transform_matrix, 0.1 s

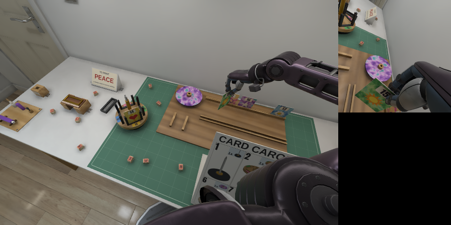R 386 -430 995, 1 1 -100, 99 15 1, 0, tips 12 33 105, 20 42 105, 5 43 106, -8 35 48, -18 35 44. Base. Head -26 54. Camera 115 -36 1428, 53 -25 -81, -44 -90 0
matrix: -0.151 0.989 0.010 0.386 0.988 0.151 0.014 -0.430 0.013 0.012 -1.000 0.995; gripper: 0.000; thumb: 0.012 0.033 0.105; index: 0.020 0.042 0.105; middle: 0.005 0.043 0.106; ring: -0.008 0.035 0.048; little: -0.018 0.035 0.044
base: 0.000 0.000 0.000
head: -0.451 0.940

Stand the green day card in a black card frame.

matrix: -0.338 0.941 0.011 0.406 0.941 0.337 0.025 -0.389 0.020 0.018 -1.000 0.997; gripper: 0.001; thumb: 0.014 0.040 0.102; index: 0.019 0.038 0.104; middle: 0.004 0.039 0.103; ring: -0.008 0.034 0.049; little: -0.018 0.034 0.044
head: -0.449 0.939
